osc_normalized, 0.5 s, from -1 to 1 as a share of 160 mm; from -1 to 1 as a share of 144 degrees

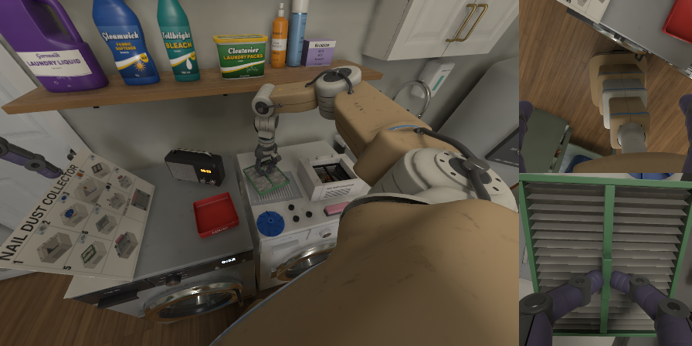R 430 -453 137, -1 0 -100, 28 96 0, 2, tips 0 -9 145, 0 10 146. L 398 95 486, 0 0 -100, 0 -100 0, 126, tips 0 75 146, 0 -74 147. Base. Head -45 44. Camera 75 -61 647, 51 -51 -70, -71 -71 0

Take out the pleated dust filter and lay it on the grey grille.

[0.222, 0.297, -0.474, -0.001, 0.000, -0.107, 1.00, 0.000, 0.000, 0.000, 0.000, 0.000, 0.000, 0.000, 0.000, 0.000, 0.000, 0.000, 0.000, -1.00, 0.000, 0.000, 0.000, 0.000, 0.000, 0.000, 0.000, 0.000, 0.000, 0.000, 0.000]
